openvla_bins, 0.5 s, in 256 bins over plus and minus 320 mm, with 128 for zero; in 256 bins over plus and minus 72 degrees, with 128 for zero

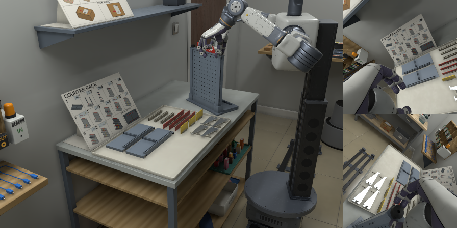R 278 -344 1827, 2 91 40, -56 35 -75, 29, tips 15 25 124, 23 69 126, 6 69 125, -10 42 59, -22 41 54. L 169 -257 1412, 2 92 40, 97 8 -23, 33, tips 15 -23 125, 24 -70 125, 6 -71 125, -10 -40 66, -21 -39 59. Base. Camera 791, -2 -92 -40

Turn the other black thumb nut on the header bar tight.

128 128 128 126 47 93 78 128 128 128 128 128 128 128 128 128 128 128 129 128 128 129 128 128 128 128 128 128 88 128 128 128 128 128 128 128 128 128 128 128 128 128 128 128 128 128 128
